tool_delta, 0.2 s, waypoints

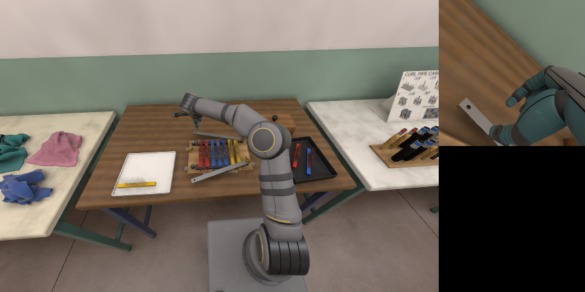R -103 515 576, -1 100 -1, 12 1 99, 18, tips 13 17 105, 13 60 105, 5 37 63. Base. Head -4 50. Camera 636, 0 77 64, 100 0 0

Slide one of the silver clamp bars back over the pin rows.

R513518537499499509501t500500500i500501500m500500500 B500500500 E500500
